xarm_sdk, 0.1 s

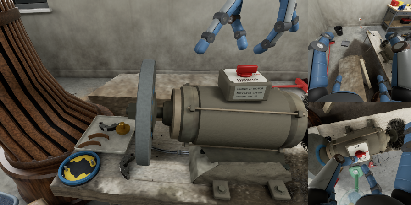R 608 -574 382, 1 0 -100, 16 -99 0, 22, tips 0 -21 179, 146 0 157, 0 20 178, -146 0 157. L 642 195 725, 66 -56 -50, -13 -74 66, 195, tips 0 110 179, 110 0 179, 0 -110 179, -110 0 179. Base. Camera 268 -933 511, 23 82 -52, 95 -30 -5
right.set_servo_cartesian([608.4, -573.9, 382.5, -180.0, -0.3, 9.2])
right.set_gripper_position(94)
right.move_thumb(0.0, -20.8, 179.1)
right.move_index(145.8, 0.2, 157.3)
right.move_middle(0.2, 20.5, 178.5)
right.move_ring(-146.0, 0.0, 157.3)
left.set_servo_cartesian([641.5, 194.7, 725.4, 126.9, -34.3, 26.8])
left.set_gripper_position(850)
left.move_thumb(0.0, 109.7, 178.9)
left.move_index(109.8, 0.0, 178.8)
left.move_middle(0.0, -109.8, 178.8)
left.move_ring(-109.8, 0.0, 178.8)
base.move(0.0, 0.0, 0.0)

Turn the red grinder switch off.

right.set_servo_cartesian([608.4, -572.6, 360.8, -180.1, 0.0, 9.2])
right.set_gripper_position(95)
right.move_index(145.9, 0.2, 157.2)
right.move_middle(0.2, 21.1, 179.0)
right.move_ring(-145.8, 0.0, 157.1)
left.set_servo_cartesian([641.5, 194.8, 725.3, 126.9, -34.3, 26.8])
